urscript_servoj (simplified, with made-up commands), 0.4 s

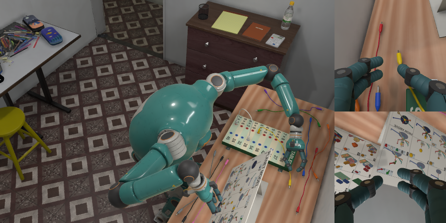R joints 150 131 -79 123 117 -94 -90, 369 -398 1080, 46 21 -87, -49 87 -5, 22, tips 0 -20 145, 12 19 147, -12 19 147. L joints 102 74 -83 101 -62 27 -158, 601 100 832, 32 -71 -63, -91 -3 -42, 22, tips 0 20 146, 12 -19 147, -12 -19 147. Torso joints 357. Base. Camera 491 -1016 2193, -33 61 -72, 88 48 0
right: servoj([2.6105, 2.2822, -1.3725, 2.1479, 2.0354, -1.6401, -1.5664])
right: rq_move(211)
right: set_thumb([0.000, -0.020, 0.145])
right: set_index([0.012, 0.019, 0.147])
right: set_middle([-0.012, 0.019, 0.147])
left: servoj([1.7846, 1.2966, -1.4479, 1.7593, -1.0790, 0.4719, -2.7569])
left: rq_move(211)
left: set_thumb([0.000, 0.020, 0.146])
left: set_index([0.012, -0.019, 0.147])
left: set_middle([-0.012, -0.019, 0.147])
set_torso([0.357])
set_base([0.000, 0.000, 0.0000])

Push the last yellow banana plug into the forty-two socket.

right: set_thumb([0.000, -0.020, 0.146])
left: servoj([1.7621, 1.2606, -1.4741, 1.7373, -1.0761, 0.4132, -2.8098])
left: set_index([0.012, -0.020, 0.147])
set_base([0.000, 0.000, 0.0001])
